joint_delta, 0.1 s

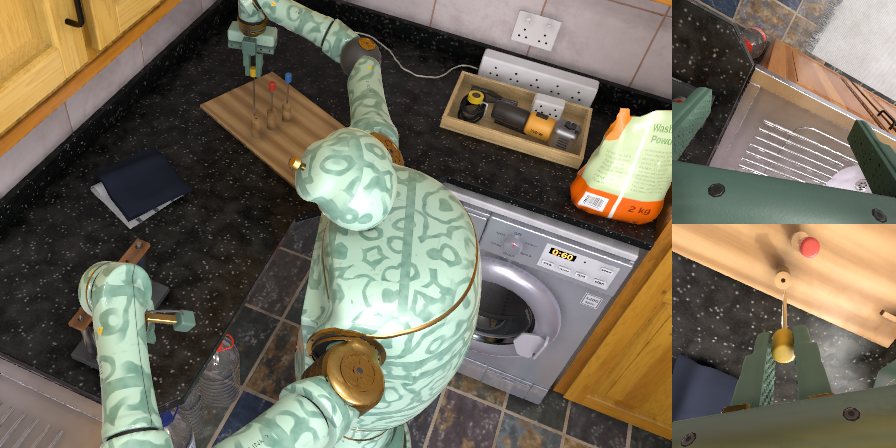R joints 134 83 -116 71 -137 128 31, 380 -647 235, -1 -1 -100, -100 2 1, 16. L joints 119 56 -88 120 158 -127 112, 377 238 296, 0 0 -100, 0 100 0, 110. Torso joints 355. Base. Camera 85 732 1256, 2 -67 -75, -99 -13 9

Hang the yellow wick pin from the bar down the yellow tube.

R523507519600468570534484 B500500500
